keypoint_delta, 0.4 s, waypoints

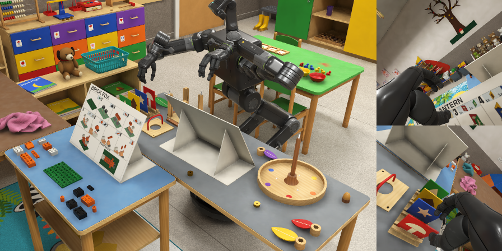R -198 888 1991, -2 100 1, -75 -1 -66, 34, tips 15 22 124, 24 71 126, 6 70 125, -10 40 66, -21 39 59. L 86 712 1642, -31 83 -46, 51 55 66, 46, tips 15 -16 124, 24 -77 125, 6 -78 125, -10 -41 66, -22 -39 60. Base. Camera 1812, 1 51 86, 100 -2 0

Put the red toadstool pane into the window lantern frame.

R503508483501497496523501513t500509499i500492499m500494499r500500499l501500500 L538526426475477461493464475t500500500i500499500m500499500r500500500l500500500 B500500500
